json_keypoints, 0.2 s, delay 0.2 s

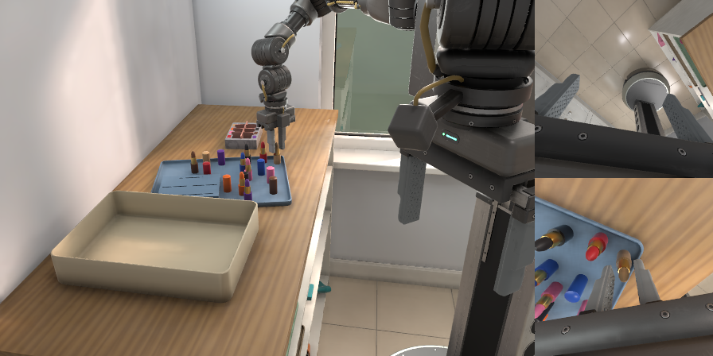R 268 -570 919, -1 0 -100, -97 -22 1, 27. L 563 393 1259, 0 0 -100, 0 -100 0, 110. Base. Camera 868 657 1519, -37 -81 -46, -90 43 -3
{"right": {"points": [269.2, -570.0, 1039.1, 291.1, -564.8, 918.9, 245.5, -575.3, 919.3]}, "left": {"points": [563.1, 393.3, 1379.2, 563.1, 328.3, 1259.2, 563.1, 458.3, 1259.3]}, "base": [0.0, 0.0, 0.000]}

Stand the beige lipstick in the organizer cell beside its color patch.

{"right": {"points": [268.7, -569.2, 1035.0, 291.3, -563.9, 914.9, 245.7, -574.5, 915.0]}, "left": {"points": [562.6, 393.6, 1379.4, 562.6, 328.5, 1259.4, 562.5, 458.5, 1259.4]}, "base": [0.1, 0.0, 0.000]}
